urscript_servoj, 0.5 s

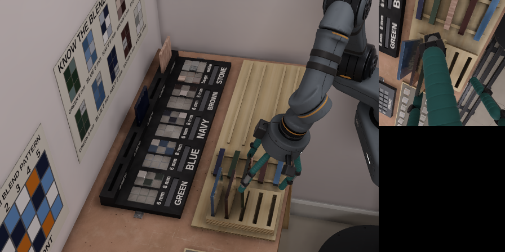R joints 45 -104 21 113 -45 53 113, 443 141 123, 36 -11 -93, -68 -71 -18, 117. Torso joints 749. Base. Camera 562 1156 1309, 3 -71 -70, -100 2 -6
servoj([0.7806, -1.8222, 0.3601, 1.9729, -0.7788, 0.9207, 1.9736])
rq_move(23)
set_torso([0.749])
set_base([0.000, 0.000, 0.0000])

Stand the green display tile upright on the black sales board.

servoj([0.9944, -1.7873, 0.2115, 2.1958, -0.7834, 0.7420, 1.8624])
rq_move(36)
set_base([0.000, 0.000, -0.0002])
